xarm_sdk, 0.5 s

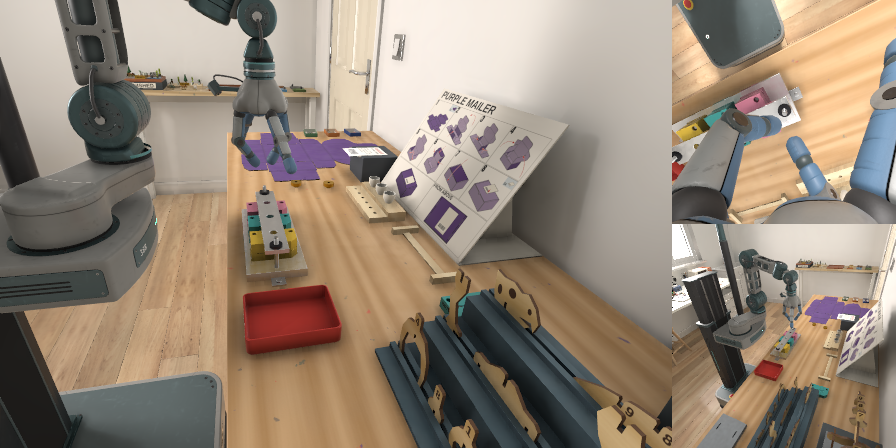R 397 140 940, 0 0 -100, 93 36 0, 15, tips 0 -17 158, 124 0 138, 0 17 157, -124 0 138. Base. Camera 357 -639 1186, 23 86 -46, 97 -23 5
arm.set_servo_cartesian([397.1, 140.4, 939.6, -180.0, 0.2, 111.0])
arm.set_gripper_position(82)
arm.move_thumb(0.0, -17.2, 157.7)
arm.move_index(123.5, 0.0, 138.3)
arm.move_middle(0.0, 17.3, 157.5)
arm.move_ring(-124.0, 0.0, 138.1)
base.move(0.0, 0.0, 0.0)

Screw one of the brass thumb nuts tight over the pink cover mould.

arm.set_servo_cartesian([397.0, 140.5, 939.5, -180.0, 0.2, 111.1])
arm.set_gripper_position(703)
arm.move_thumb(0.0, -82.7, 161.1)
arm.move_index(96.8, 0.0, 156.0)
arm.move_middle(0.0, 85.6, 160.0)
arm.move_ring(-97.1, 0.0, 155.9)
base.move(-0.1, 0.0, 0.0)
